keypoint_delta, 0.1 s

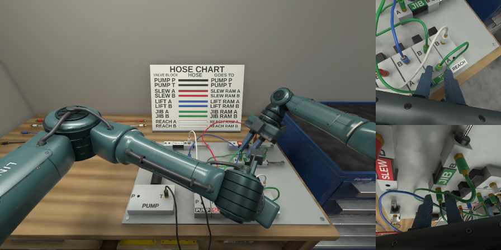R 200 394 415, -52 80 -30, 50 0 -87, 22. L 162 393 232, 42 80 43, 72 0 -70, 22. Base. Head 0 34. Camera 1344, 0 56 83, 100 0 0

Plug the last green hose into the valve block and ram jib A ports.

R515468509500500500500500500 L486462488498500499498500499 B500500500
